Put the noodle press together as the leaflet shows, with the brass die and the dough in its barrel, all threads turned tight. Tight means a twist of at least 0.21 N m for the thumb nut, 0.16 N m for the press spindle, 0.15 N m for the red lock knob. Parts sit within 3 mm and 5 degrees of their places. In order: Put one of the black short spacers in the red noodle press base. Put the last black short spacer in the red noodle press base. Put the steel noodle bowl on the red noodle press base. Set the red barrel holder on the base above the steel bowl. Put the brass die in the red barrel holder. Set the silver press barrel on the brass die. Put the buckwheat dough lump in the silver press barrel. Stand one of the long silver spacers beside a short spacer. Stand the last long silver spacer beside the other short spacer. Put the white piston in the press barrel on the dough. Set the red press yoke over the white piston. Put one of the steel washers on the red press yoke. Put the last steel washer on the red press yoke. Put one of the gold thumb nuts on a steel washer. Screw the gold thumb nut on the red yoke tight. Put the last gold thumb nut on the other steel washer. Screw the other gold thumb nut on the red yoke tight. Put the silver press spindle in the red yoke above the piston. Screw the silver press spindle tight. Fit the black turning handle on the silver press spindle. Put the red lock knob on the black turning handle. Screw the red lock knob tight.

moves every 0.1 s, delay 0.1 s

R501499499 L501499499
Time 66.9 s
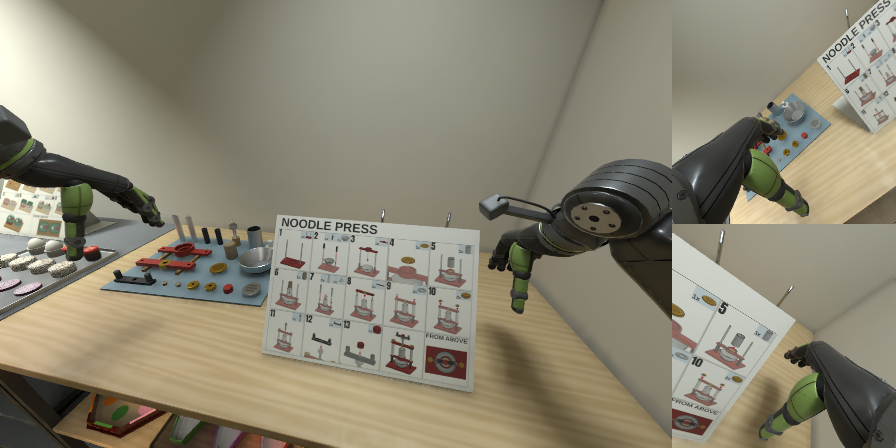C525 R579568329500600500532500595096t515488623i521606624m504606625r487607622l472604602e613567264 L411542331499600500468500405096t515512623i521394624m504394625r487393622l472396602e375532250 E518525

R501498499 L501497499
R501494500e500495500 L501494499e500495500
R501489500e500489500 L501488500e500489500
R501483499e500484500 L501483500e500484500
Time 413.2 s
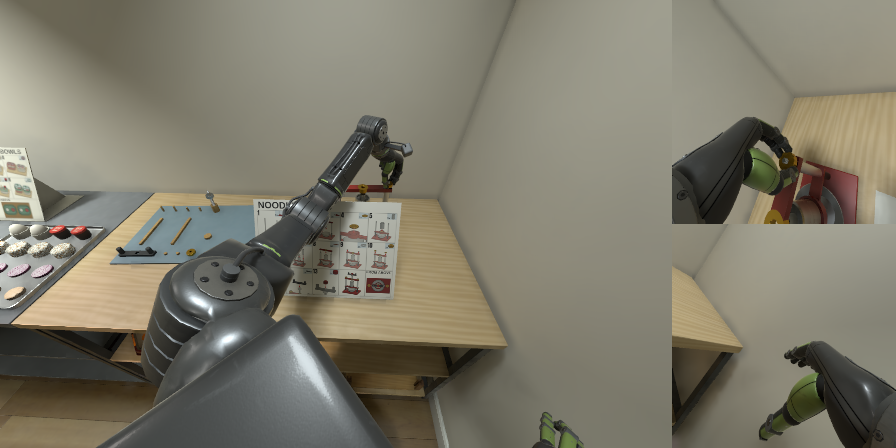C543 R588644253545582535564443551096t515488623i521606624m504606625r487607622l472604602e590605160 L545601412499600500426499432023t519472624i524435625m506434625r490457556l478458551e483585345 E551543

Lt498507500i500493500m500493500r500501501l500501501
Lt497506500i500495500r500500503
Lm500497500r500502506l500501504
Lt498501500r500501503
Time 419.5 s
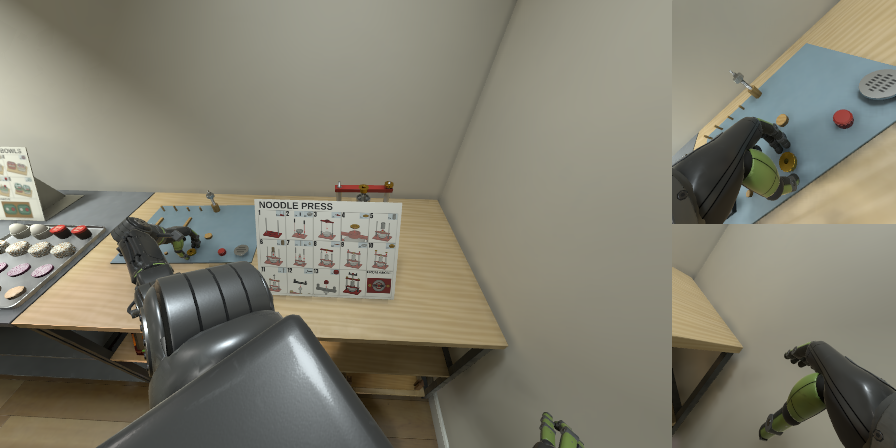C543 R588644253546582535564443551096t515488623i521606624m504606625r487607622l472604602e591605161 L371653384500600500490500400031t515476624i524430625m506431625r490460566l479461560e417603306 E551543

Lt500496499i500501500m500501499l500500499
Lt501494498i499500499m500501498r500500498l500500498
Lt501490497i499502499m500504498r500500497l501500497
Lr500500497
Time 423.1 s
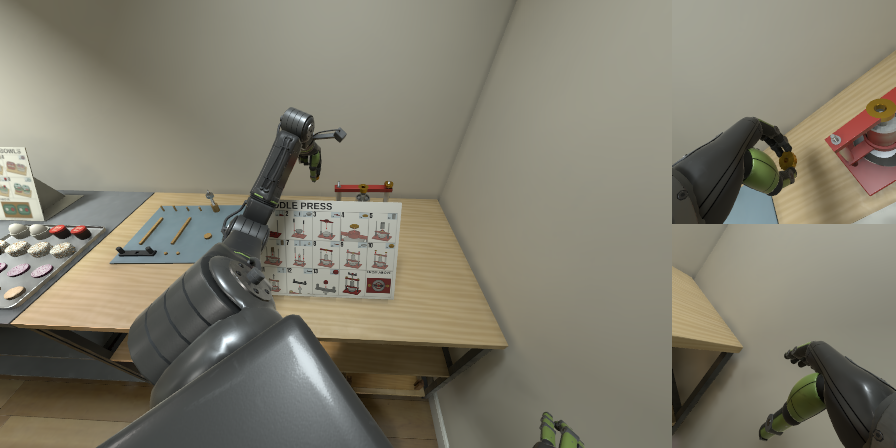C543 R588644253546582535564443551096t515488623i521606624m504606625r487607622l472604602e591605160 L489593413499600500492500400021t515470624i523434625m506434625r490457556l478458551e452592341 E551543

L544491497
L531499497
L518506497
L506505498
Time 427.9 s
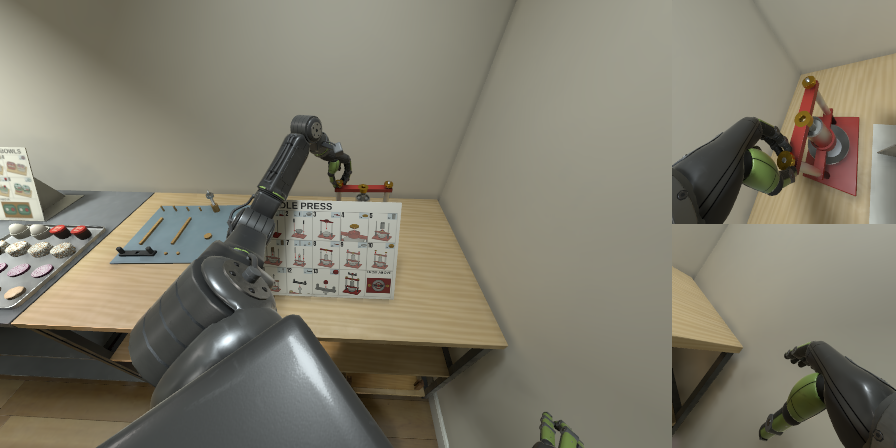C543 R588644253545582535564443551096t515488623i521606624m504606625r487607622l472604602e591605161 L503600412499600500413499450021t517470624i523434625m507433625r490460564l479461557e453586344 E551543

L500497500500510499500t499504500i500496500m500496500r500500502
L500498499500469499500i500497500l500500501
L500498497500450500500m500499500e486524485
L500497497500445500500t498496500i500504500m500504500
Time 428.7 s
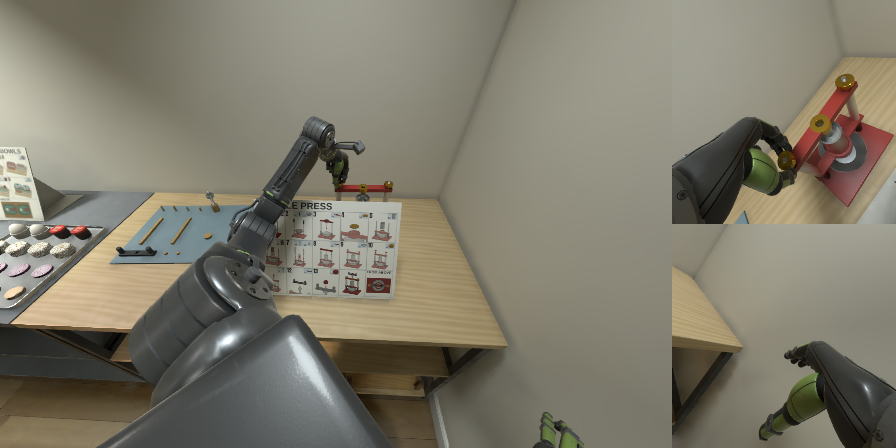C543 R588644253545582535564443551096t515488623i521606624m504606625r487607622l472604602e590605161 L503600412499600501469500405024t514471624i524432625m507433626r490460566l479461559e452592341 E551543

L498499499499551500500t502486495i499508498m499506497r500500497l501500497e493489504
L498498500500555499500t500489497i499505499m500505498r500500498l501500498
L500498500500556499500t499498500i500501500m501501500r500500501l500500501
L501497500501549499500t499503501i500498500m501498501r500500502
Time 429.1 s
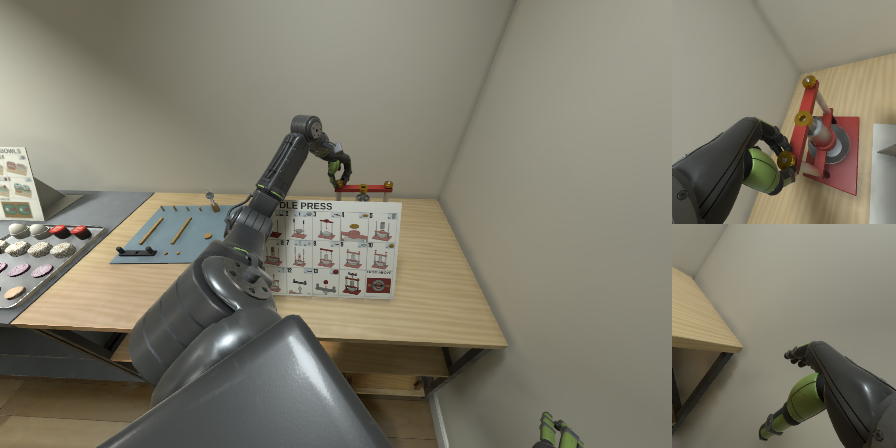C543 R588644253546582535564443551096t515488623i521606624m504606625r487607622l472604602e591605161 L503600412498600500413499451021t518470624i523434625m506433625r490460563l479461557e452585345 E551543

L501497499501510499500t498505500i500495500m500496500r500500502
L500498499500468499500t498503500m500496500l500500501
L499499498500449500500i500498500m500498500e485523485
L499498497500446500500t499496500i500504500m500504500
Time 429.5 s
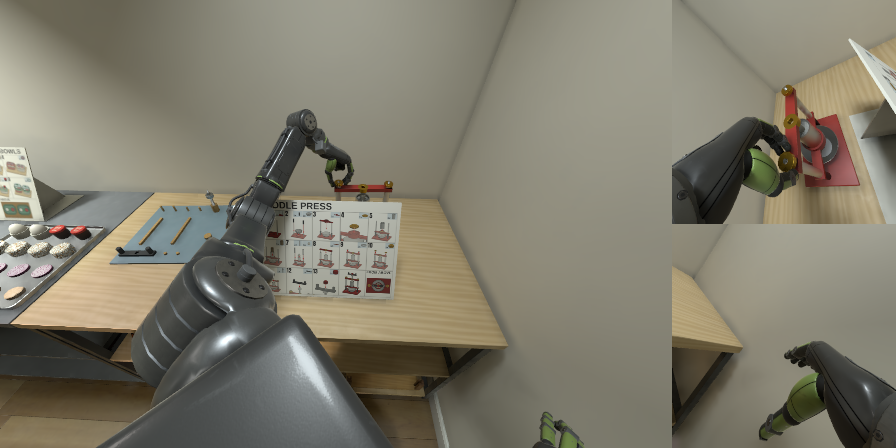C543 R588644253546582535564443551096t515488623i521606624m504606625r487607622l472604602e591605160 L503600412499600501421499439030t516475624i523430625m507429625r490460566l478461559e450588342 E551543

L501498498500445500500
L502498499500452500500i500504500m500505500
L501498499500490500500i500501500m500501500
L500499499500532500500t501492498i500502500m500503499r500500499l501500499
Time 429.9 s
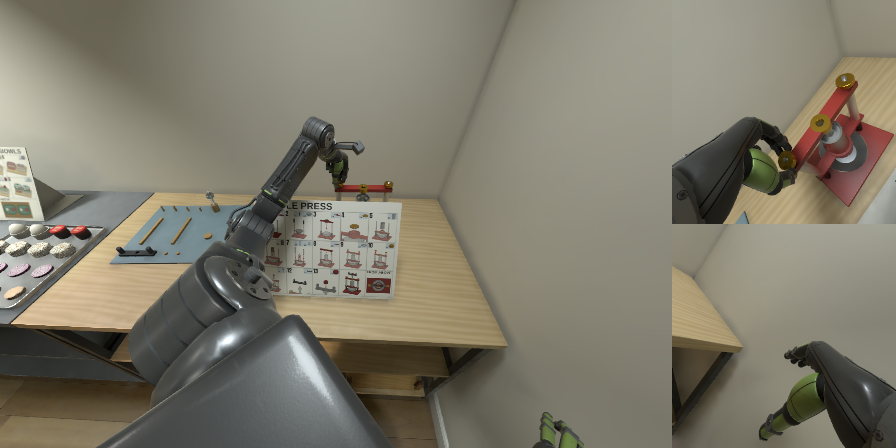C543 R588644253545582535564443551096t515488623i521606624m504606625r487607622l472604602e591605161 L503600412499600500469500405023t515472625i523434625m507433626r490460566l478461559e451591341 E551543

L498499499500551500500t501486496i499505499m499506498r500500497l501500497
L498498499500555499500t500487496m500505498r500500498l501500498e502485508
L499498500500556499500t499497499i500501499m500502499r500500501l500500501
L501498500501549499500t499504501i500498500m500499500
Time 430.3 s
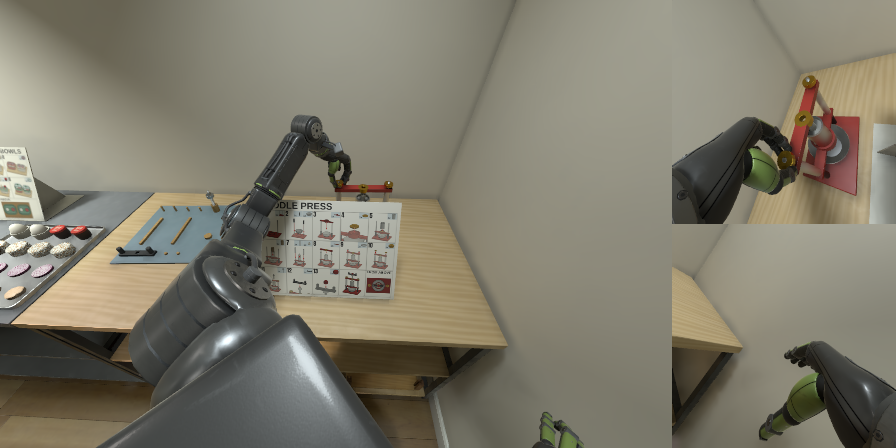C543 R588644253546582535564443551096t515488623i521606624m504606625r487607622l472604602e591605161 L503600412498600500408499460021t517470624i523434625m506433625r490460564l479461557e452585345 E551543

L501497500501510499500t498505500i500496500m500496500
L500498499500469499500t498504500
L499498497500450500500m500498500e482521485
L500498497500446500500t499496500i500504500m500504500r500500501l500500501
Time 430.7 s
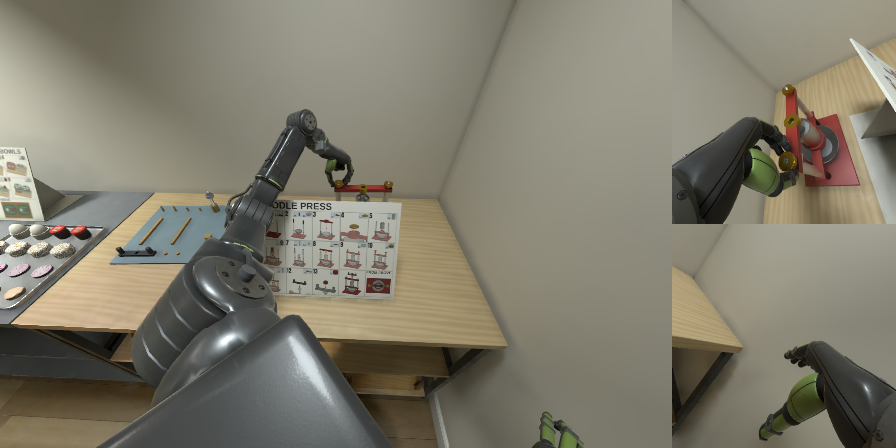C543 R588644253545582535564443551096t515488623i521606624m504606625r487607622l472604602e591605160 L502600412498600500415499447029t516475624i523431625m506430625r490460565l479461559e448587342 E551543

L502498498500445499500
L502499499500452500500t499496500i500505500m500505500
L501499499500490500500i500501500m500501500
L499499499500532500500t501492498i500503499m500504498r500500498l500499498
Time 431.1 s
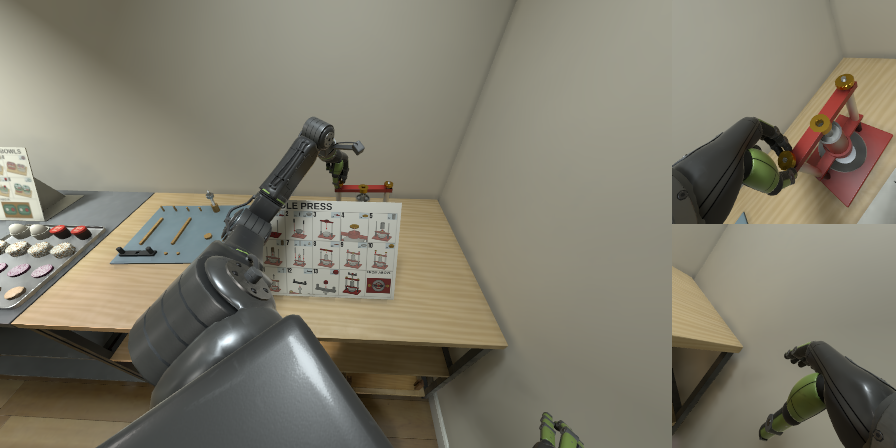C543 R588644253545582535564443551096t515488623i521606624m504606625r487607622l472604602e591605161 L503600412499600500469500405023t515472624i523435625m506433626r490460566l479461560e450590341 E551543

L497498499500551500500t502485495i499505498m500506497r500500497l501500497
L498498499501555499500t500488496m500505498r500500498l501500498e503486508
L499498500501556499500t498498500i500501500m500502500r500500501l500500501
L501497500501549499500t498504501i500499501m500499501r500500502
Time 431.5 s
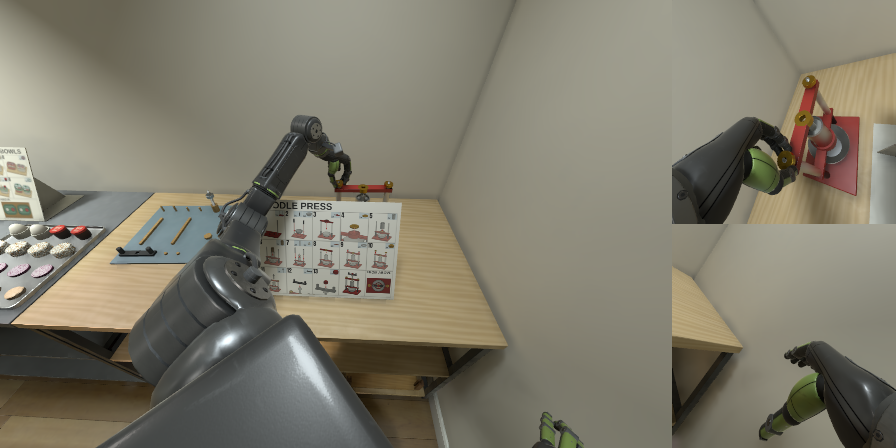C543 R588644253546582535564443551096t515488623i521606624m504606625r487607622l472604602e591605161 L503600412499600501413499451020t518469624i523435625m506433625r490460564l479461557e450584344 E551543

L501497500500510499500t498505501i500497501m500496501r500500502
L500498499500468499500t498504500i500496500m500496500l500500501
L498498497500449500500m500498500e481520486
L499497497500446500500t499496500i500504500m500506500
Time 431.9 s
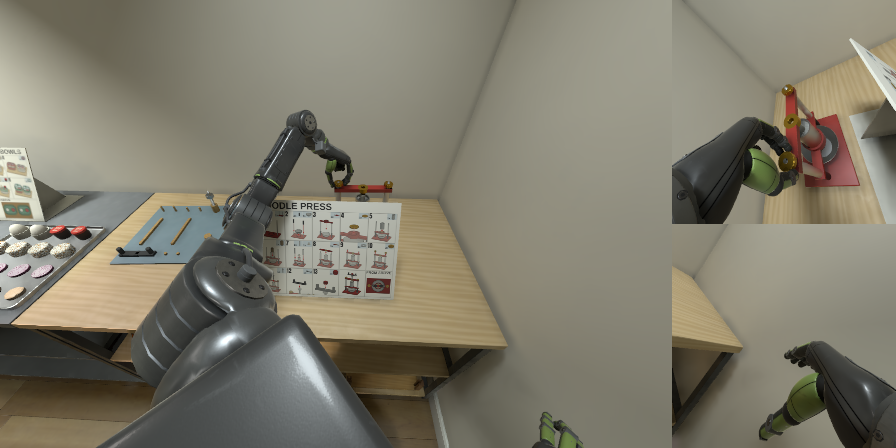C543 R588644253545582535564443551096t515488623i521606624m504606625r487607622l472604602e590605160 L503600412499600501415499447029t516475625i524431626m506430626r490460566l478461559e447586342 E551543

L502498498500445500500t499493499i500505499m500503499r500500499
L503499498500452500500t500488497i499507498m500505498r500500497l501500498
L501499499500490500500t501484495i499508498m499506497
L499498499500532500500t502485495m499508497r500500497l501500497
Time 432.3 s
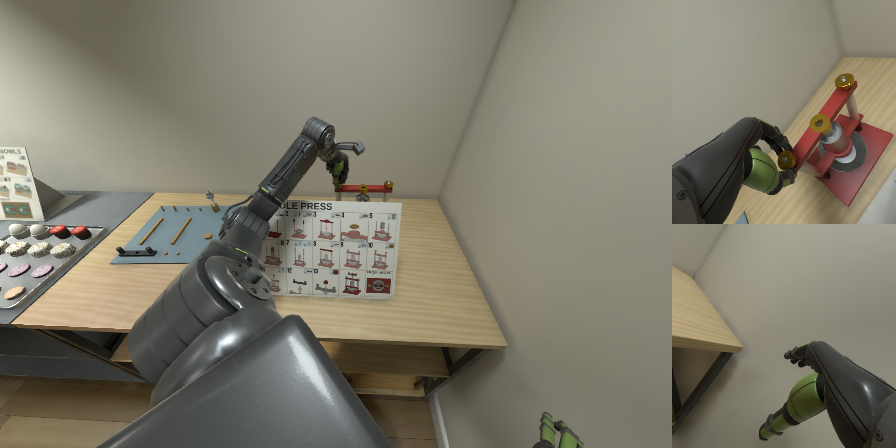C543 R588644253545582535564443551096t515488623i521606624m504606625r487607622l472604602e590605161 L503600411499600500469500405021t514470624i523435625m506432625r490460564l479461558e448589341 E551543

L498498499500552499500t502488497i499505499m500506498r500500497
L498498500500555499500t501487496i499506498m500507498r500500497l500500498e504487508
L499498500501556499500t500486496i499507498r500500497l500500498
L501498500501553499500t499486496r500500497l500499498
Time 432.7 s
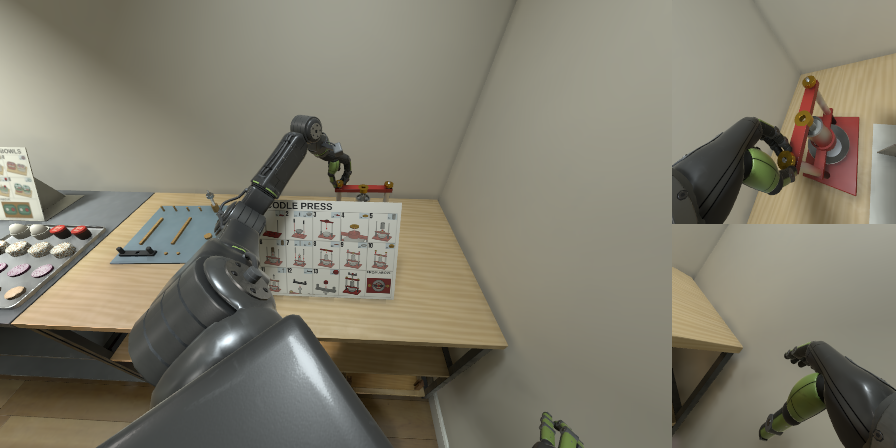C543 R588644253546582535564443551096t515488623i521606624m504606625r487607622l472604602e591605161 L503600412498600500413499450020t517469624i523435625m506434625r490460561l479461555e450583344 E551543

L501497499501534499500t498486496l500499498
L501497499r500499498l500499498
L501497499500502499500
hold
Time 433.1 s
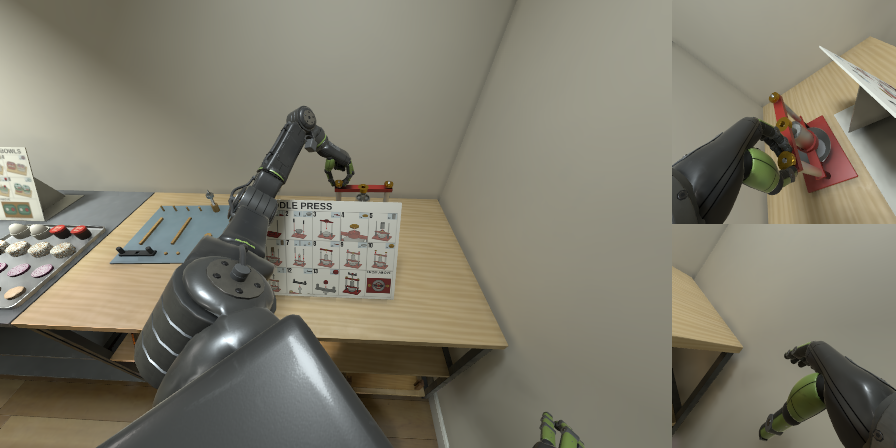C543 R588644253545582535564443551096t515488623i521606624m504606625r487607622l472604602e591605160 L503600412499600501401499488020t517470624i523436625m506434625r491459558l479459552e454579347 E551543

Lt498485495m500505498r499499499l500499499
Lt498488497i499504499m500504499
Lt499496499i500501500m500501500r500500499
Lt500501500i500499500m500499500r501501501l500501501
Lt500503500i500497500m500497500
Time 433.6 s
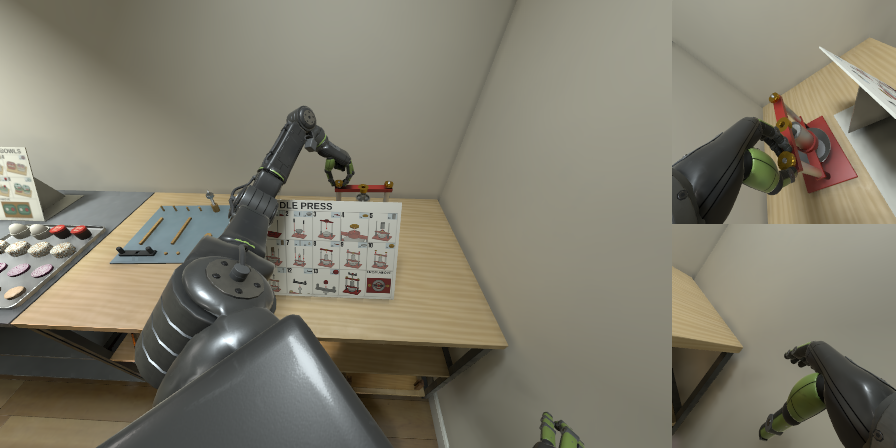C543 R588644253545582535564443551096t515488623i521606624m504606625r487607622l472604602e591605161 L503600412499600501401500488022t517471624i524435625m506433625r490459557l478459552e454579347 E551543

Lt500503500i500496500m500496500
Li500498500m500499500
hold
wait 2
L500497499
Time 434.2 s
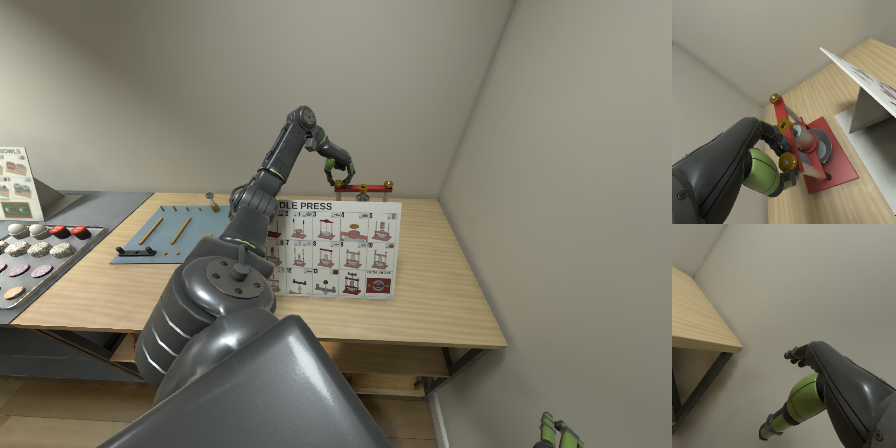C543 R588644253545582535564443551096t515488623i521606624m504606625r487607622l472604602e591605160 L503600412500600501401500488028t517474624i523432625m506431625r491460558l478460553e454579347 E551543

L500496500
L500496499
hold
hold
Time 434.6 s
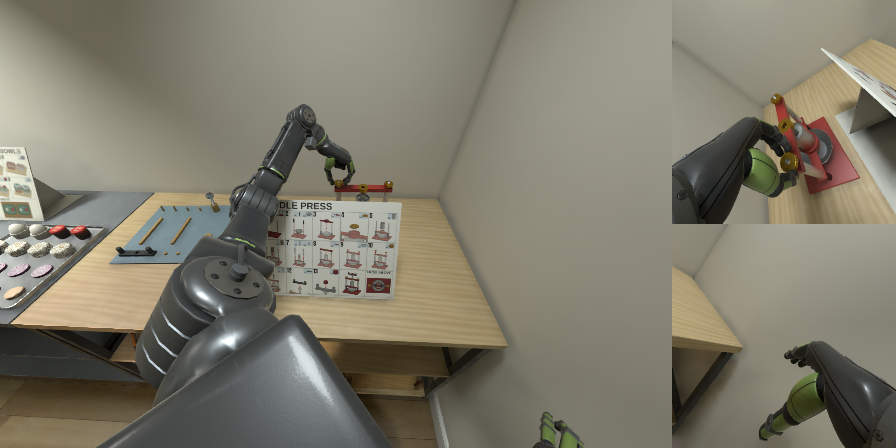C543 R588644253545582535564443551096t515488623i521606624m504606625r487607622l472604602e591605160 L503599412500600501401500488028t517475624i523432625m506432625r491460558l478460553e455578347 E551543

hold
L500499499500497500500t500499499
L499499499500479500500
L499499498500460500500t500499500
L499498497500452500500e478518486
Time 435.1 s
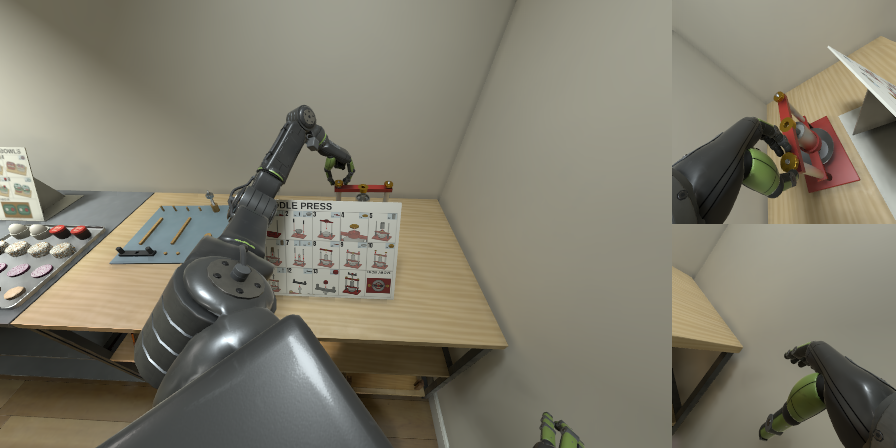C543 R588644253545582535564443551096t515488623i521606624m504606625r487607622l472604602e591605160 L503599412499600501406500467027t517474624i523432625m506432625r491460558l478460553e448582344 E551543

L500498497500450500500t499501500i500499500m500499500r500500502l500500502
L501499498500450500500t499502500l500500503
L501500498500450500500t498496500i500504500m501504500r499500508l501501507
L501499499500450500500t499496500i500504500l501501505
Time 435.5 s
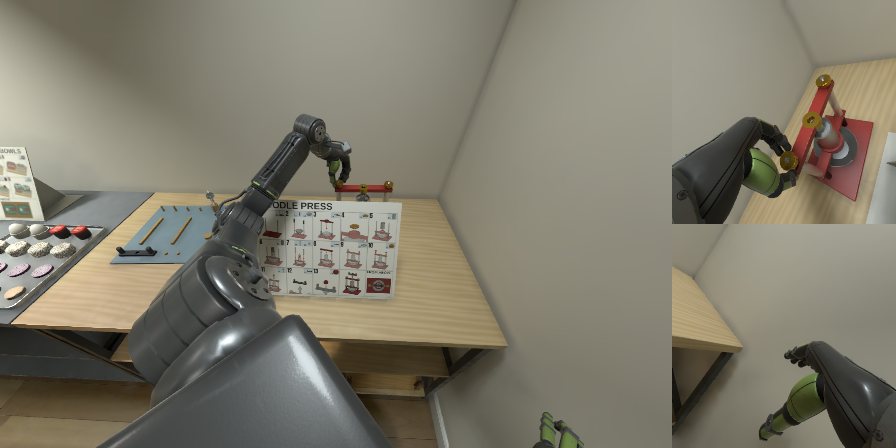C543 R588644253545582535564443551096t515488623i521606624m504606625r487607622l472604602e591605161 L503599412499600500462500408027t516474624i524432625m506432625r491460562l478460556e447587342 E551543

L500498499500457500500t499496500i500499500m500502500
L500498498500493500500t500498499i500501499r500500501
L499499498499533500500t502491497i499504499m499504498r500500497l500500498
L498499498499552500500t502487496i499506498m500506497
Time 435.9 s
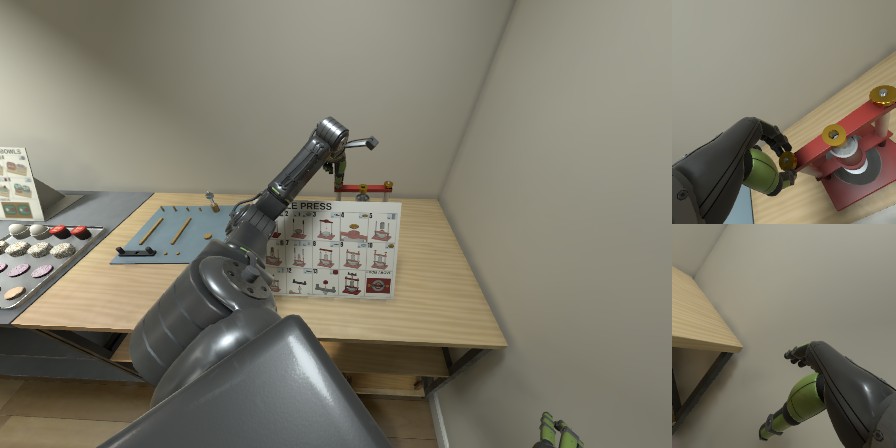C543 R588644253545582535564443551096t515488623i521606624m504606625r487607622l472604602e590605161 L503599412499600500473500404022t515471624i524433625m506434625r490460565l479461559e447587342 E551543

L498498499500555499500t500491498i499506499m500505498r500500497l501500497e490492500
L499498499500555499500t499491497i499507498m500505498r500500497
L500498499501555499500t499493498i499506499m500504499r500500498
L500498499501554499500t500497500i500502500m500501500r500500501l500500501
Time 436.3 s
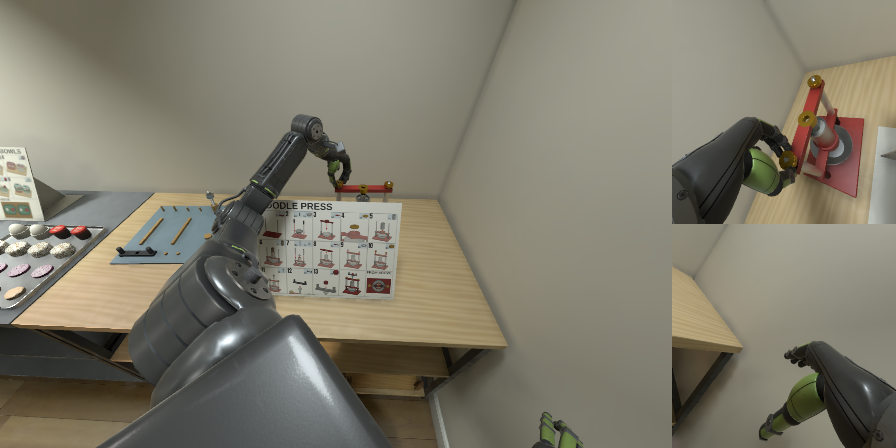C543 R588644253545582535564443551096t515488623i521606624m504606625r487607622l472604602e591605160 L503600412499600500411499455021t516470623i523433625m506434624r490460562l479461556e447583344 E551543

L500498499500549499500t501501500i500498500m500499500
L501498499500517499500i500498500m500498500
L500498498500477500500
L498498497500455501500i500501500e470521484
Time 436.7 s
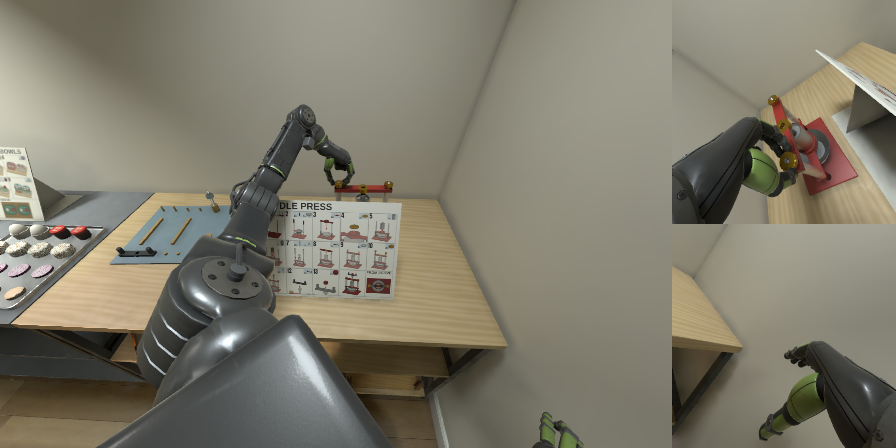C543 R588644253545582534564443551096t515488623i521606624m504606625r487607622l472604602e590605160 L503600412500600500401500485026t517473624i523432625m506433625r490460563l479461557e450579346 E551543

L499497497501449500500i500501500
L501498498501447500500t500499500
L501499499500446500500
L501499499500445500500t499502501r500500503l500500502
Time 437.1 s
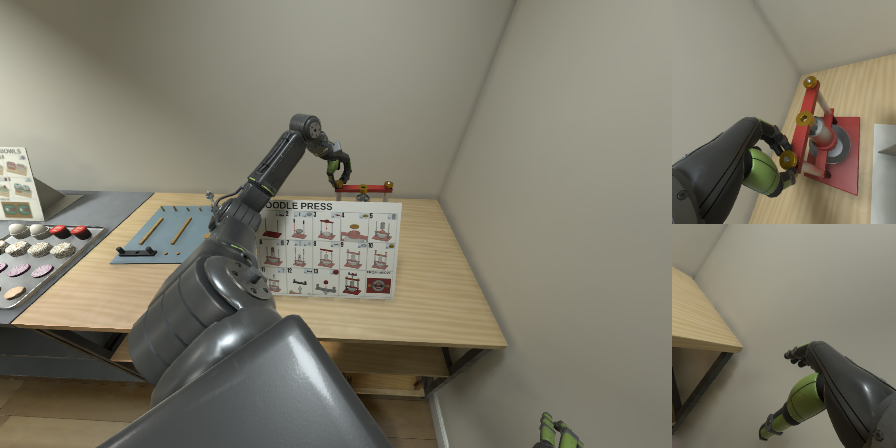C543 R588644253545582535564443551096t515488623i521606624m504606625r487607622l472604602e591605161 L503599412499600500448499414025t516472623i524432625m506432625r490460563l479461557e444585342 E551543

L501499499500445500500t499495499i500503499m500503499r500500501l500500501
L501498499t500488497i499506499m500506498r500499498l500500498
L501498498500513500500t501485496i499507499m500507498r500500497
L499498498500544500500t502488497r500500497e480496495
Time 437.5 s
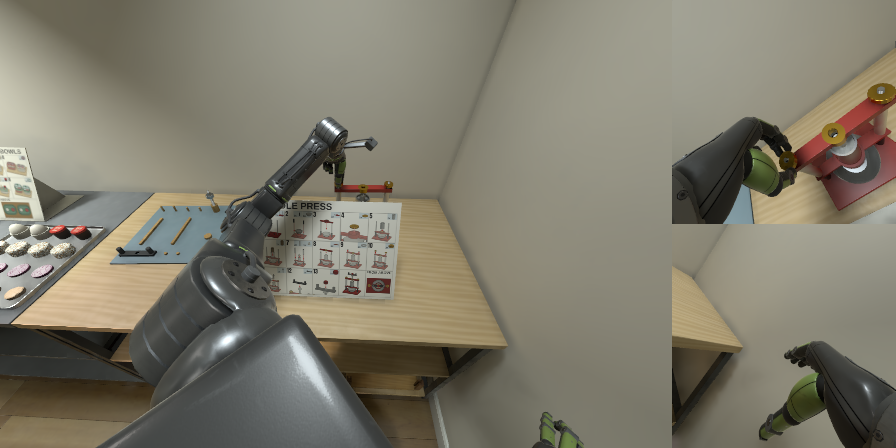C543 R588644253545582535564443551096t515488623i521606624m504606625r487607622l472604602e590605161 L503600412499600500491500400021t515470623i523434625m506433624r490460563l479461557e447586343 E551543

L498498499500554499500t501490498i500504499m500505499r500500497l501499498
L499498499500555499500t500490497i499506498m500506498l501499498
L500498499500554499500t499488496i499507498r500500497l501499498
L500498499500553499500t499493498i500504499m500504499r500500499
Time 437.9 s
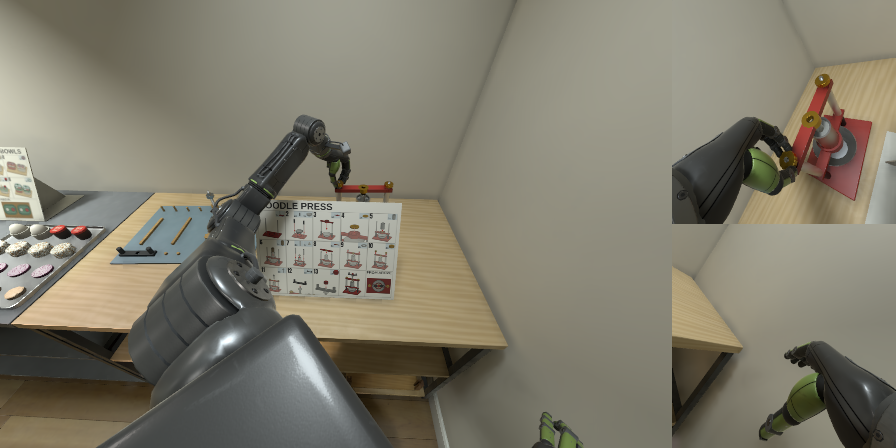C543 R588644253545582535564443551096t515488623i521606624m504606625r487607622l472604602e591605160 L503600412499600500417499445020t517469624i523434625m506434624r490460559l479460554e445582343 E551543

L500498499500550499500t500499500i501500500m500501500r500500501l500501501
L501498499501539500500t500502500i500498500m500498500l500501502
L501498498501504500500t500503500i500497500m500497500
L500498498500470500500t499501500
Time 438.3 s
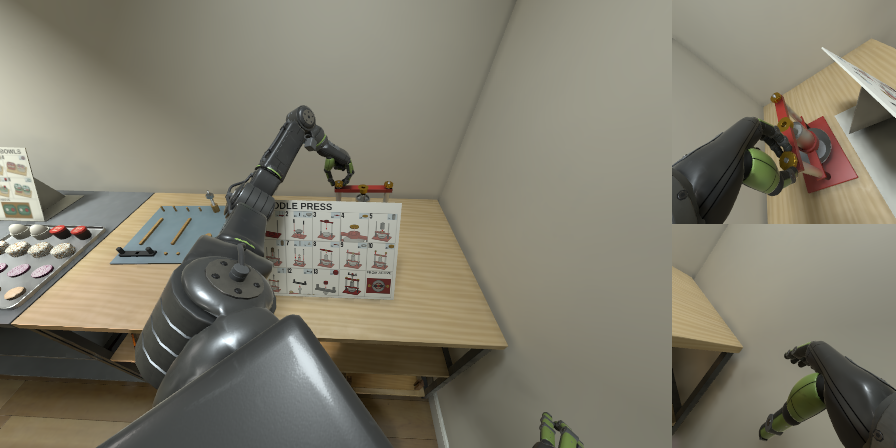C543 R588644253545582535564443551096t515488623i521606624m504606625r487607622l472604602e590605160 L503600412500600501401500488026t518473624i524432625m506432625r491460560l479460555e452577347 E551543

L498498498500454500500i500499500m500499500e469518484
L499498498500449500500t499501500r500500501
L501499498500448500500t499502500r500500502l500500502
L502498498500447500500t498501500r500500504l500501504
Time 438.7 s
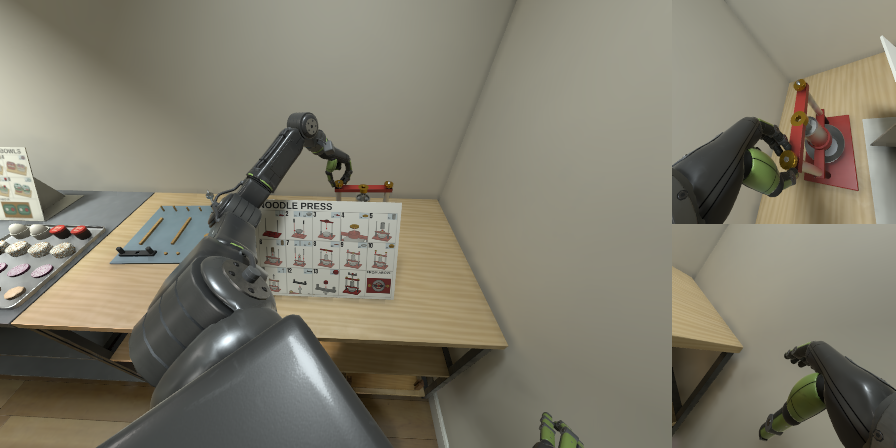C543 R588644253545582535564443551096t515488623i521606624m504606625r487607622l472604602e591605161 L503599412499600500435499424028t517474624i524431625m506431625r491460562l479460556e443583342 E551543

L502499498500447500500t498497500i500504500m501504500r499500505e514509501
L501499499500446500500
L501498499500473500500i500499500
L500498498500518500500t501498500i499500500m499500500
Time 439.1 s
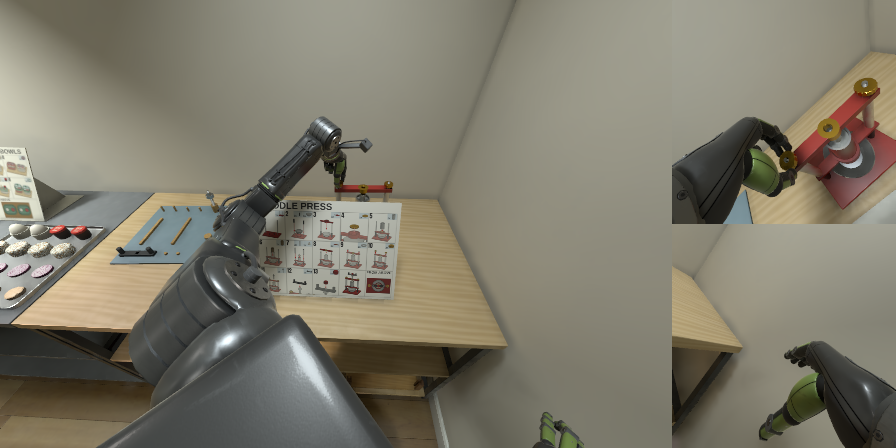C543 R588644253545582535564443551096t515488623i521606624m504606625r487607622l472604602e591605161 L503600412500600500495500400024t514472624i524434625m507434625r490460566l479461559e449586343 E551543

L498499498500546500500t502490498i499503499m500503499r500500497l500499498
L498499498500553500500t502485495i499507498m500506497l501500497
L499498499500553500500i499508498r500500497l501499497
L500498499500553499500t500487496i499510498m500508498r500500497l501499497
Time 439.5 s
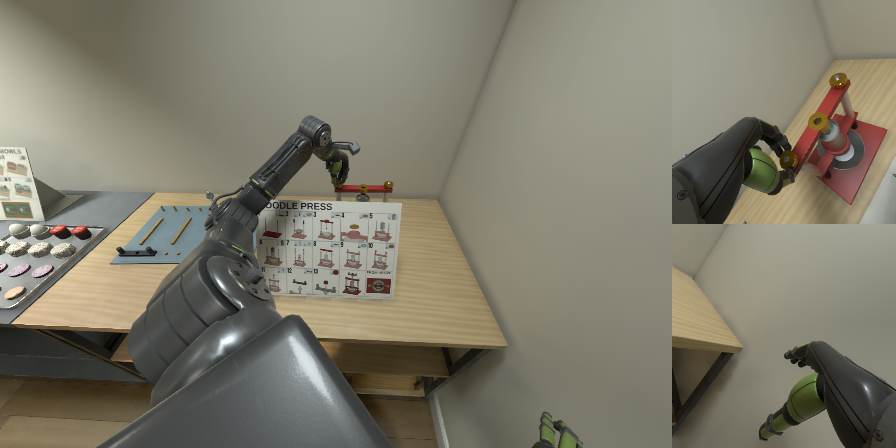C543 R588644253546582535564443551096t515488623i521606624m504606625r487607622l472604602e591605160 L503600412498600500436499423021t516469623i524432625m506434624r490460564l479461557e442582343 E551543

L501498499500552499500t500493498i499506499m500504499r500500499l500500499
L501498499500550499500t500499500i499500500m500500501r500500501l500501501
L501498498500540499500t500501500i500497500m500497500r500500502
L500498498501504500500t500501500i500497500m500497500
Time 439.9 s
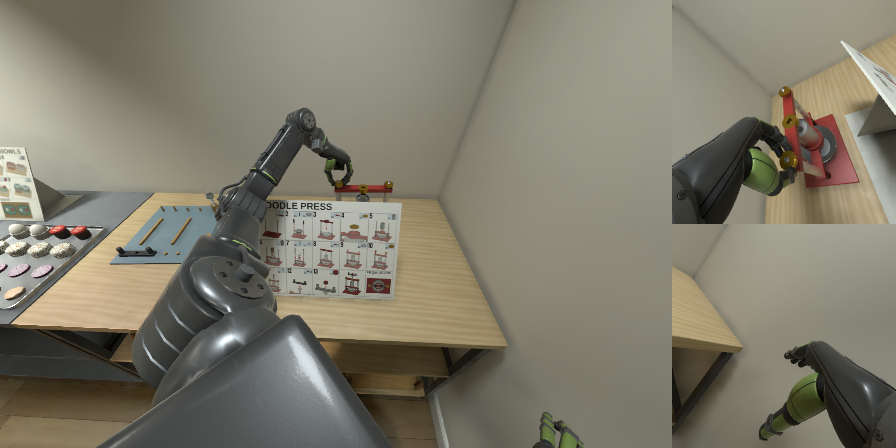C543 R588644253545582535564443551096t515488623i521606624m504606625r487607622l472604602e591605160 L503600412500600500401500487023t516471624i523432625m506434625r490460563l479461556e453576348 E551543

L500498497501469500500l500500501
L499498497500454500500i500501500e470519484
L500498497500449500500e485521487
L501499498500447500500
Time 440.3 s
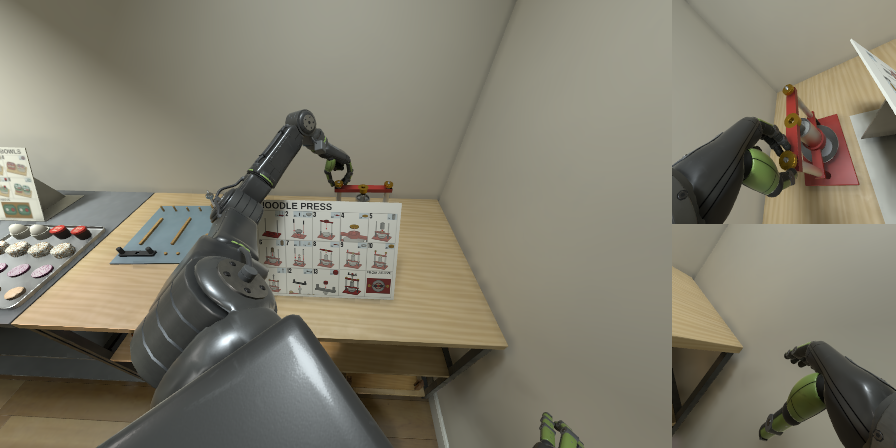C543 R588644253545582535564443551096t515488623i521606624m504606625r487607622l472604602e591605160 L503599412499600500415499447026t516472624i523431625m506431625r490460564l478461557e444583343 E551543

L501499499500446500500t499500500i500501500m500499500r500500502l501500502
L501499499500445500500t499501500i500499500e516508502
L501498499500446500500t500497500i500502500m500502500
L501497499500477500500t501490498i500505499m500505499r500499498l500499498
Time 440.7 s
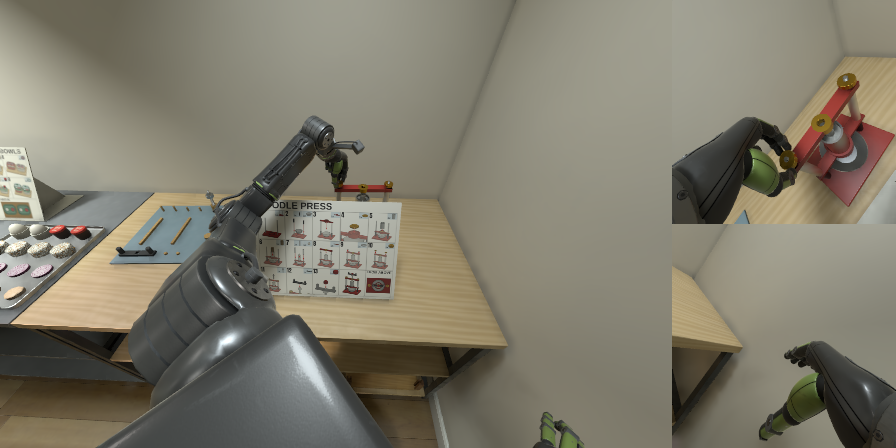C543 R588644253546582535564443551096t515488623i521606624m504606625r487607622l472604602e591605161 L503600412499600500491500400026t515472624i523431625m506431625r490460566l479461559e449587343 E551543

L500498499500522500500t502485496i499508498m500508498r500500497l501500497
L498499499500548500500r500500497l501500497
L497498499500555500500t500485496i499506499m500507498r500500497l501500498
L498498500500555499500t499486496r500500497l500500498
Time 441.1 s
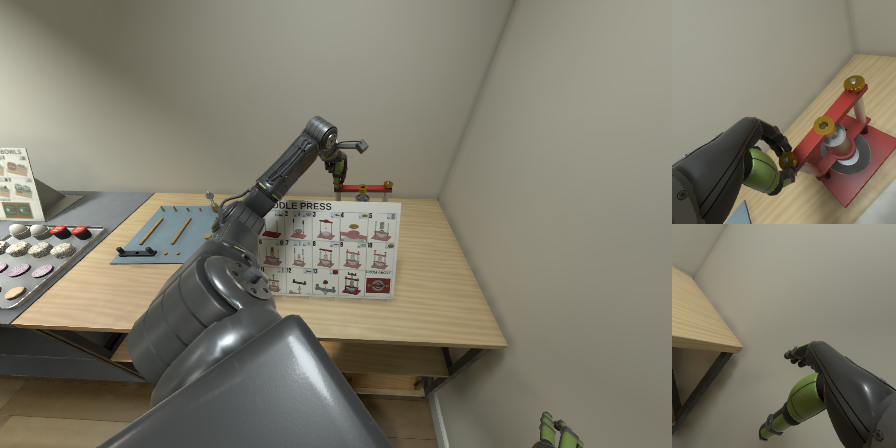C543 R588644253545582535564443551096t515488623i521606624m504606625r487607622l472604602e591605161 L503600412498600500442499419020t517469623i523434625m506433625r490460562l479461556e443584342 E551543

L500498500500554499500t498487496r500500497l500500498
L500498500501552499500r500500497l500500498
L500499500501550499500
L501498500500542499500r500499498l500499498
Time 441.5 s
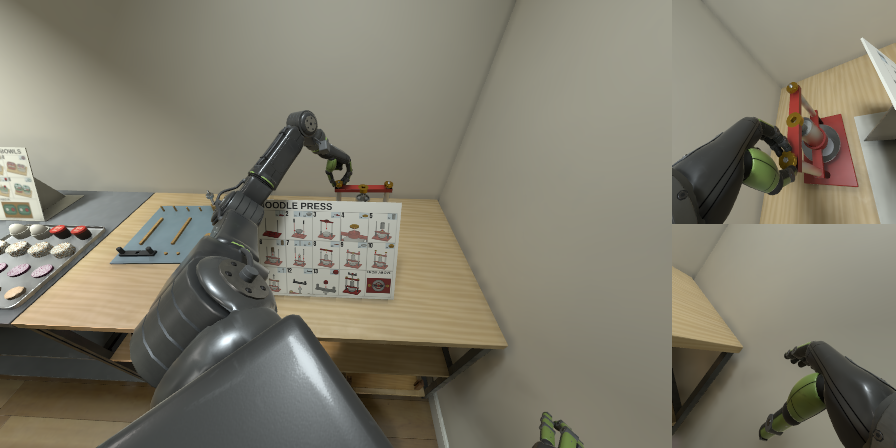C543 R588644253545582535564443551096t515488623i521606624m504606625r487607622l472604602e591605161 L502600412499600501404499474020t517469624i523434625m506433625r490460559l479461553e451578347 E551543

L501498499500524499500
hold
Lt497486496r500499499l500499499
L501498499
